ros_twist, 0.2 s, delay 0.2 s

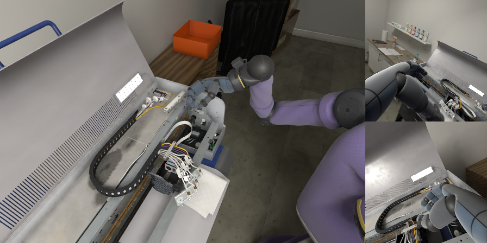R 430 -462 124, 79 39 -47, 31 -92 -24, 20, tips 17 22 105, 26 58 107, 7 58 107. L 395 32 274, 10 -88 -46, -99 -13 4, 83, tips 17 11 104, 26 -92 107, 7 -92 107. Camera 642 16 585, -23 -65 -72, -94 33 0

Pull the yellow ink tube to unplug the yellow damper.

right_twist: {linear: {x: 0.024, y: 0.047, z: -0.111}, angular: {x: 0.67, y: 0.15, z: -0.29}}
right_gripper: {position: 0.010}
right_thumb: {thumb_x: -0.004, thumb_y: -0.032, thumb_z: 0.012}
right_index: {index_x: 0.000, index_y: 0.017, index_z: 0.012}
right_middle: {middle_x: 0.000, middle_y: 0.007, middle_z: 0.007}
left_twist: {linear: {x: 0.000, y: 0.000, z: 0.000}, angular: {x: 0.00, y: 0.00, z: 0.00}}
left_gripper: {position: 0.083}
left_thumb: {thumb_x: 0.000, thumb_y: 0.000, thumb_z: 0.000}
left_index: {index_x: 0.000, index_y: 0.000, index_z: 0.000}
left_middle: {middle_x: 0.000, middle_y: 0.000, middle_z: 0.000}
